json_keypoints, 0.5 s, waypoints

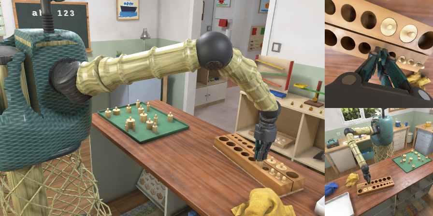R 729 -630 103, -1 0 -100, -21 -98 0, 5. Base. Camera -284 -1191 727, 57 74 -36, 80 -60 3
{"arm": {"points": [730.3, -629.8, 222.8, 731.7, -617.2, 102.8, 726.5, -641.8, 102.8]}, "base": [0.0, 0.0, 0.000]}

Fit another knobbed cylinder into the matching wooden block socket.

{"arm": {"points": [730.4, -629.3, 210.4, 731.3, -619.9, 90.3, 727.1, -639.4, 90.4]}}
